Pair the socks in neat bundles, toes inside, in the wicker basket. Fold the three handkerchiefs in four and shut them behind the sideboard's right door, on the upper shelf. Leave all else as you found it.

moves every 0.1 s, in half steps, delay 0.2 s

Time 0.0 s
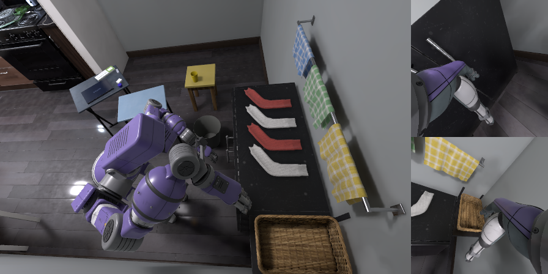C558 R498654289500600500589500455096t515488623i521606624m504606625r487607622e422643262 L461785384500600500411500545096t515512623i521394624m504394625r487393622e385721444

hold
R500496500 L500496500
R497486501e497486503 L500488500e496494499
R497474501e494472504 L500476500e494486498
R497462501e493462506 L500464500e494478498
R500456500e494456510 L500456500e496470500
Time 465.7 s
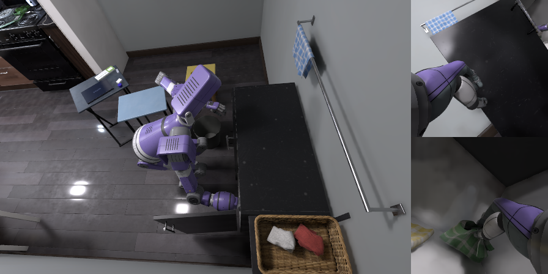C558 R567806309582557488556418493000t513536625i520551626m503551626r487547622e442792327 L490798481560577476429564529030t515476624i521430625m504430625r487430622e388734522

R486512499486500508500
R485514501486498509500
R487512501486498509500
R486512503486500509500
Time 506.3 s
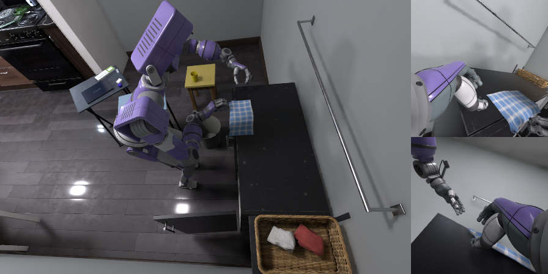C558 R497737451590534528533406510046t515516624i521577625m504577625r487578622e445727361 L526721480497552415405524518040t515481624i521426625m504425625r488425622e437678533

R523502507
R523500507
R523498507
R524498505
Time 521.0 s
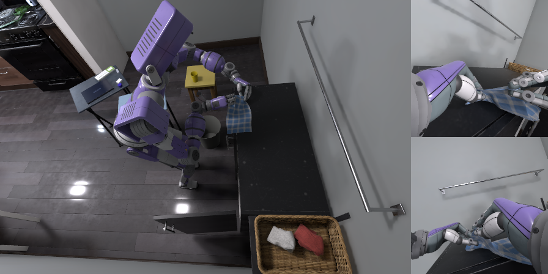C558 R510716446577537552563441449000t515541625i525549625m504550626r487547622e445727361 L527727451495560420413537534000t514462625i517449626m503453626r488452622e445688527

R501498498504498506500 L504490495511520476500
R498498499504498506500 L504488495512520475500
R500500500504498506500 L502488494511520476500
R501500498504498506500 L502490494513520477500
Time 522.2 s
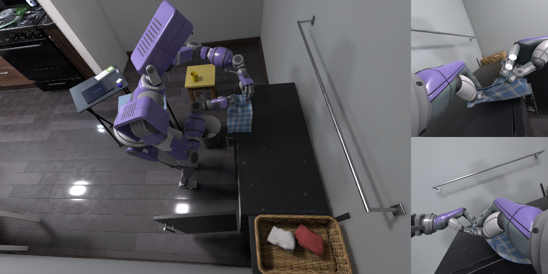C558 R510715445571537560570457443000t515541625i525549625m504550626r487547622e444728359 L529721447499584445463551578000t514462625i517449626m503453626r488453622e456686522

R498498495514502503500 L502488488515522482500
R498498495511502504500 L502490488515520482500
R496498494511502504500e496500499 L501490487515520482500
R496498494512502502500 L501490487515520482500
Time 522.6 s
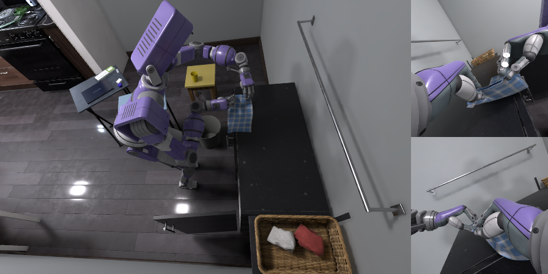C558 R510715444571533562570464438000t515541625i525549625m504550626r487547622e442729359 L529719445502589455482545587000t514462625i517449626m503453626r488453622e461684520

R498498493512504502500 L502488488514520482500
R497498492514504503500 L501488486515520484500
R494498487518504505500 L499492480516512491500
R493500478524504505500 L497494473520504499500
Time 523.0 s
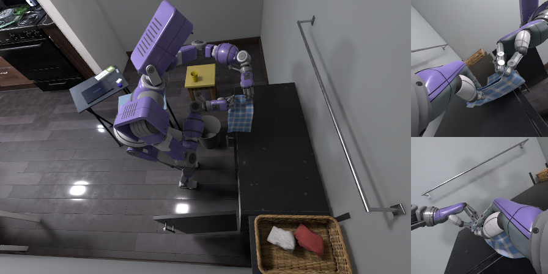C558 R509714442572529563569472433000t515541625i525549625m504551627r487547622e440729359 L529717443507593464502536593000t514462625i517449626m503453626r488453622e466681518

R490502475526504506500 L497494469520502504500
R491502473526504506500e483504483 L498494467519502505500
R492502476526504506500e485502483 L497494469519500505500
R492502476526504506500e481502484 L498494467521500506500
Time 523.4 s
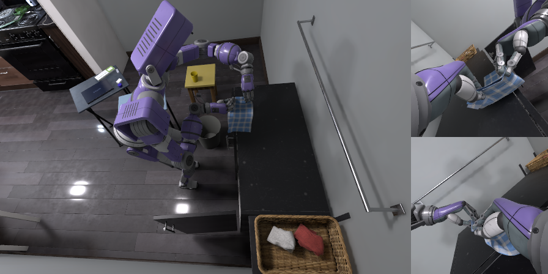C558 R508714436574519565567489427000t515541625i525549625m504552627r487547622e436730356 L528716436504598480504520598000t514462625i517449626m503453626r488453622e471678514

R490502475526504506500e478504485 L498494467519500505500
R491502473526506506500e478504485 L497494469519500505500
R491506473525506508500 L497500469521500502500
R492512471526506510500 L497508469520500499500
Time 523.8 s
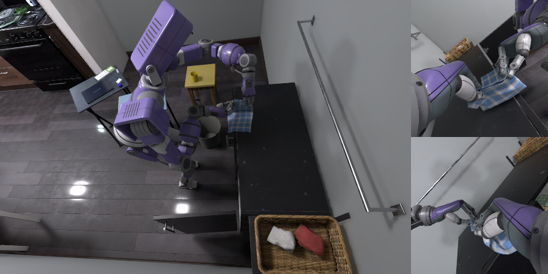C558 R507714431575511565565505424000t514541624i525549625m504552627r487547622e432731353 L527715431500600493504507600000t514462625i517449626m503453626r488453622e478675508

R493516469528504511500 L496512466520500499500
R493516469526504510500e462504487 L496510466520500499500
R493514469526506510500e450506496 L497510469518498498500
R493516469527506513500e444504502 L497512469520498499500
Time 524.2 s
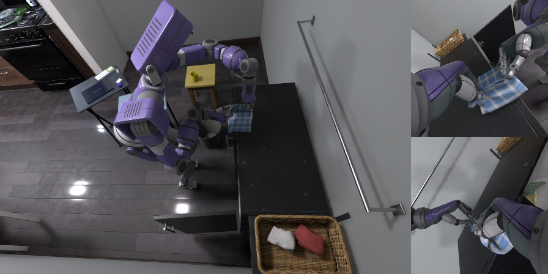C558 R506716425577504563561524424000t514541624i525549625m504552627r487547622e426731350 L527717425500600509505491600000t514462625i517449626m503453626r488453622e484673501

R493516469525506512500e443502504 L497512469520500499500
R492514471524504509500e447502505 L496512471518500498500
R494508483515502506500e467500502 L496506481511498498500
L500502494
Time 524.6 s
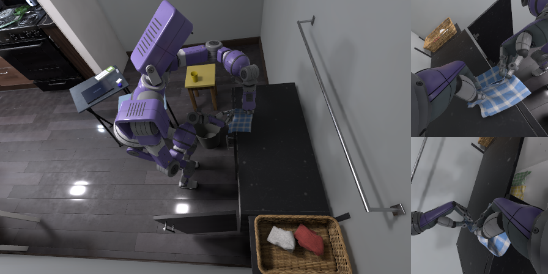C558 R506719418580499560555543428000t514541624i525549625m504552627r487547622e414732350 L526719419501597523504477597000t514462625i517448626m503453626r488453622e489671492

L501500498500500500500
hold
hold
R495510492509502504500e476500506 L498508489504500500500
R494518483516504508500e455500510 L496514477509500499500
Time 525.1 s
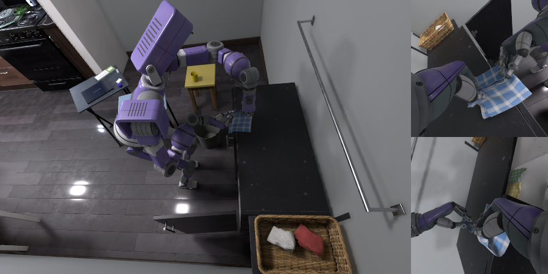C558 R505719417580498560554545429000t514541624i525549625m504552627r487547622e413732350 L526719418501597525504475597000t514462625i517448626m503453626r488453622e490670491

R492518477518504509500e450498513 L496516473511498500500
R492518477521504508500e450496513 L496518471511500500500
R492520477521506508500e455494510 L496518471511500500500
R492518477518506509500e459492512 L494516472511500500500
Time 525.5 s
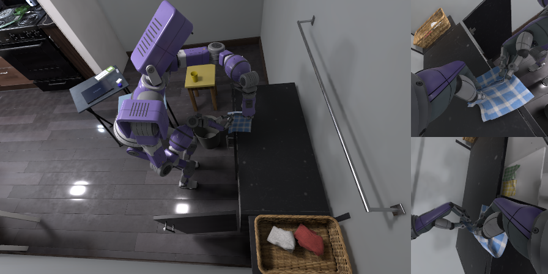C558 R504723413582495557549557434000t514541624i525549625m504552627r487547622e403731353 L525723413502595532504468595000t514462625i517448626m503453626r488453622e492670484

R492518477520504510500e455492517 L494516472511498500500
R492518477519504507500e456492519 L496518473509498499500
R493518484513504505500e466492517 L497518480507500498500
R497516492509502504500e474494518 L498516489504500500500
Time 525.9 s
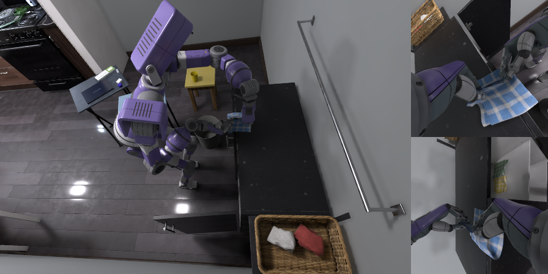C558 R503727408585493553542569441000t514541624i525549625m504552627r487547622e394730356 L524726407501592540503460592000t514462625i517448626m503453626r488453622e494671476

R497516497507502503500e476494517 L498516493504500500500
R495516496506502502500e479494515 L500514496
Re486496508 L500508496
hold
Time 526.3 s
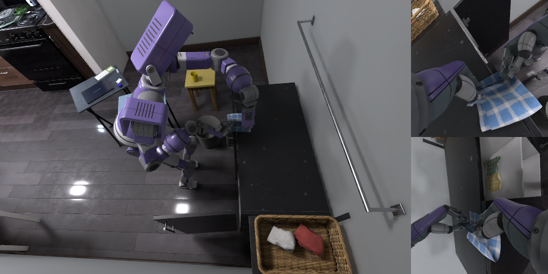C558 R503730406586491550540573445000t514541624i525549625m504552627r487547622e390729359 L523729406502590543504457590000t514462625i517448626m503453626r488453622e495671473

hold
hold
R498500499t503520492i495490496m500493496r500502500
Rt502506497i496500499m500502498r500508500
R498500499t501490499i497513500m500512498r499518500
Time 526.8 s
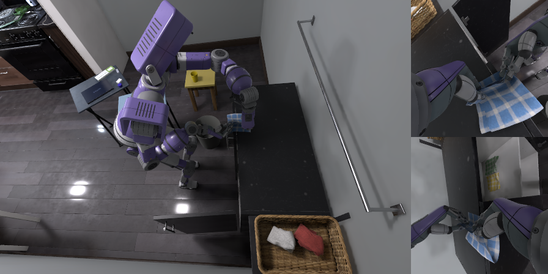C558 R503730406586491550540573445000t514541624i524549625m504552627r487548622e389728360 L523730406502590543504457590000t514462625i517448626m503453626r488453622e495671473

R498498499t502484500i499518501m500515499r500520501
R499498497t503483501i499520500m500514500r501513500
Rt500491500i499510499m500507500
R500498494t500498500
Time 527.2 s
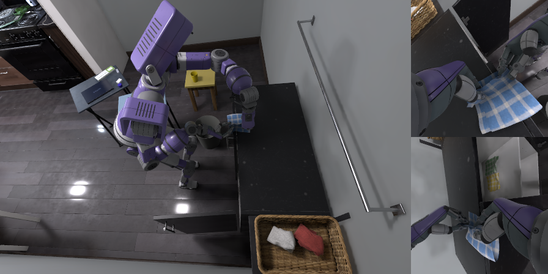C558 R502730405586492550540573445027t515526624i521569626m504566625r487569622e389728359 L523730406502590543503457590000t514462625i517448626m503453626r488453622e495671473

R501496487i500499500m500503501
R499496485m500503501
R499496487m500503501
R499496487
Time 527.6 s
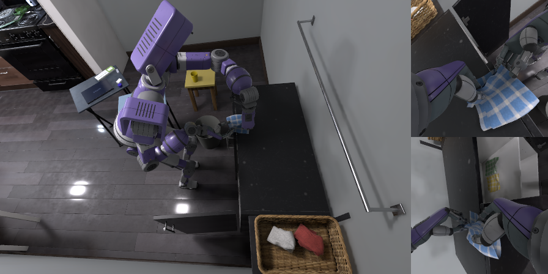C558 R502729403586492551539573445028t515525624i521569626m504568625r488569622e389728357 L523730406502590543503457590000t514462625i517448626m503453626r488453622e495671473

R498498484
R495498479495498496500
R492496476490496494500m500499500e486492480
R492496471487496495500e478490489
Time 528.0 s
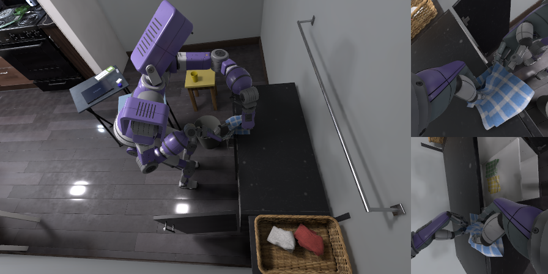C558 R502728400586491551541572444029t515525624i521568626m504570626r488569622e388727354 L523730406502590543503457590000t514462625i517448626m503453626r488453622e495672473

R492496471487496495500e475490497
R491498473489498496500e475488499
R492496471487498495500e475488499
R492496471487496495500e477488500
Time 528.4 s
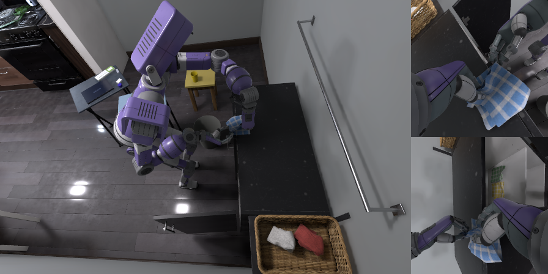C558 R500728394584493554545565439028t515525624i521568626m504569626r488569622e383725352 L523730406502590543503457590000t514462625i517448626m503453626r488453622e495672473

R493498474489496496500e478488500
R496498483493498495500e487492501
Re495498502
hold
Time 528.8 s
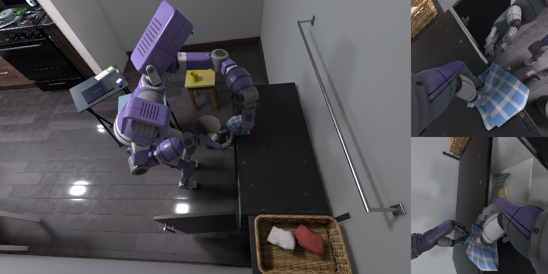C558 R499727388582494557549558435028t515525624i521568626m504569626r488569622e378723351 L523730406502590543503457590000t514462625i517448626m503453626r488453622e495672473

hold
L498502495501502496500
L495506490501504492500
L494508487499504491500
